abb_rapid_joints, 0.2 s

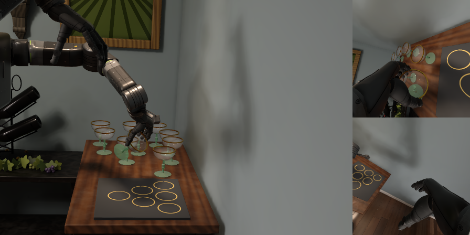R joints 119 67 -71 117 -88 101 -130, 374 -292 501, 0 0 -100, 100 0 0, 96, tips 15 -12 123, 21 106 124, 4 106 125, -13 107 122, -28 104 102. L joints 92 15 -111 75 71 -103 105, 512 171 160, -33 22 -92, -60 -80 2, 82, tips 15 1 125, 22 -97 125, 4 -95 125, -13 -90 122, -28 -92 108. Torso joints 330. Camera 559 -1388 641, 6 97 -24, 100 -4 6
T_ROB_R: MoveAbsJ [119.4,67.5,-71.1,117.5,-87.9,101.2,-130.4], vmax, fine, tool0;
T_ROB_R: g_MoveTo 96.0;
T_ROB_R: Set_thumb [15.0,-12.0,123.1];
T_ROB_R: Set_index [21.1,105.6,124.2];
T_ROB_R: Set_middle [4.0,106.3,125.3];
T_ROB_R: Set_ring [-12.5,106.7,121.6];
T_ROB_R: Set_little [-28.2,104.4,102.2];
T_ROB_L: MoveAbsJ [91.8,14.8,-110.8,75.1,70.5,-103.3,105.2], vmax, fine, tool0;
T_ROB_L: g_MoveTo 82.3;
T_ROB_L: Set_thumb [15.4,1.5,124.6];
T_ROB_L: Set_index [21.8,-97.2,124.9];
T_ROB_L: Set_middle [3.5,-94.5,125.4];
T_ROB_L: Set_ring [-12.6,-90.1,121.8];
T_ROB_L: Set_little [-27.9,-91.5,108.4];
Set_torso [330.2];

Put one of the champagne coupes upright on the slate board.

T_ROB_R: MoveAbsJ [119.3,67.6,-71.2,117.7,-88.0,101.1,-130.4], vmax, fine, tool0;
T_ROB_L: MoveAbsJ [92.2,13.8,-108.9,76.1,68.5,-98.2,110.2], vmax, fine, tool0;
T_ROB_L: g_MoveTo 67.0;
T_ROB_L: Set_thumb [15.4,-14.3,125.9];
T_ROB_L: Set_index [21.0,-86.2,126.2];
T_ROB_L: Set_middle [3.7,-89.9,125.3];
T_ROB_L: Set_ring [-12.6,-90.6,121.8];
T_ROB_L: Set_little [-27.9,-91.6,108.7];
Set_torso [331.4];
